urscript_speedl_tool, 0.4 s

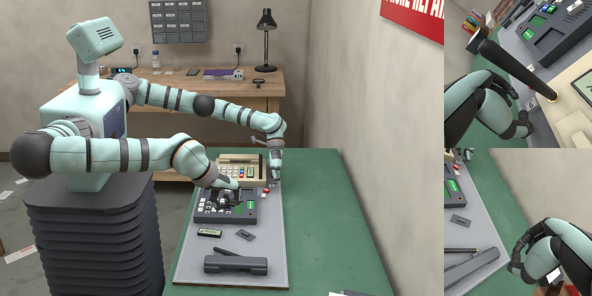R -7 542 786, 0 100 0, 94 0 33, 0, tips 14 33 90, 17 43 91, 6 37 57. L 162 717 1212, 0 100 0, -5 0 100, 13, tips 14 -22 90, 14 -58 92, 5 -37 62. Base. Camera 756, -1 43 90, 100 3 0

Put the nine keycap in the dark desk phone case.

speedl(in_tool([0.000, 0.000, 0.000, 0.00, 0.00, 0.00]), a=5) # right
rq_move(255) # right
set_thumb([0.000, 0.000, 0.000]) # right
set_index([0.000, 0.000, 0.000]) # right
set_middle([0.000, 0.000, 0.000]) # right
speedl(in_tool([0.002, -0.003, 0.004, 0.01, -0.01, 0.01]), a=5) # left
rq_move(214) # left
set_thumb([0.000, 0.000, 0.000]) # left
set_index([0.000, 0.000, 0.000]) # left
set_middle([0.000, 0.000, 0.000]) # left
set_base([0.000, 0.000, 0.000])
